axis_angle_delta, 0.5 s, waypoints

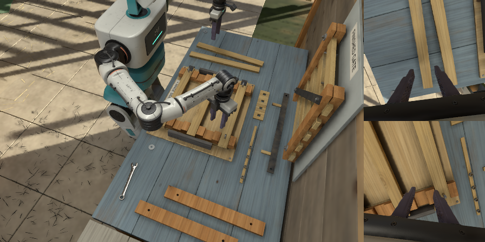R 504 -174 102, 1 1 -100, 89 -46 1, 48. L 313 413 114, 1 0 -100, -9 -100 0, 54. Base. Camera 594 -849 1023, -21 55 -81, 93 36 0

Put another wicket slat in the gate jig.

right position: -5.6 -7.6 1.3; rotation: 0.00 0.02 -1.00 34.6; gripper: 4.8
left position: 0.1 0.0 0.0; rotation: 0.50 0.65 0.57 0.4
base: 0.0 0.0 0.0
